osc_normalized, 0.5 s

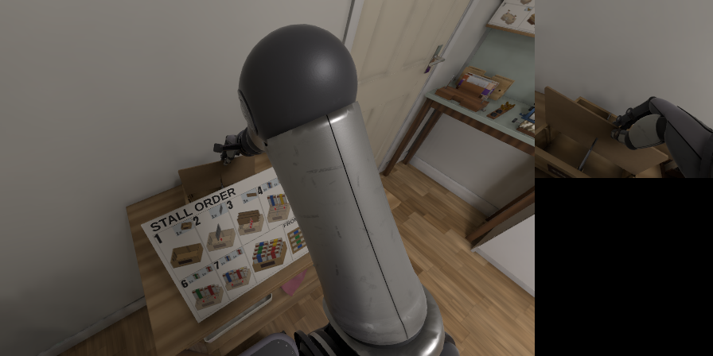R 574 -150 210, 15 40 -91, 97 -23 6, 0, tips 13 33 104, 20 44 106, 5 45 105, -8 36 47. Base. Head -29 49. Camera 120 -39 649, 58 -32 -75, -48 -88 0

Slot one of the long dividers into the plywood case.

[-0.001, -0.019, -0.073, 0.000, 0.000, 0.000, 1.00, 0.000, 0.000, 0.000, 0.000, 0.000, 0.000, 0.000, 0.000, 0.000, 0.000, 0.000, 0.000, 0.000, 0.000, 0.000, 0.000, 0.000]
